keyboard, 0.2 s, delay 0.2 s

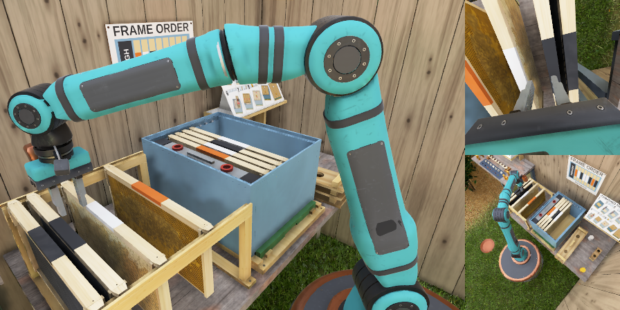R -364 387 547, 1 100 0, -66 1 -75, 35. Base. Camera 716, -1 44 90, 100 1 0

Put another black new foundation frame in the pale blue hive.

> a1 f3 s1
